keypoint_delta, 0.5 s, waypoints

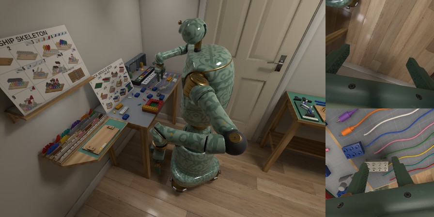R -24 701 1368, 0 100 0, 57 0 82, 46. L -10 709 481, 0 100 0, -18 1 -98, 110. Base. Camera 792, 0 61 79, 100 0 0

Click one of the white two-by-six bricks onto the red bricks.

R521510697494500506506500497 B500500500
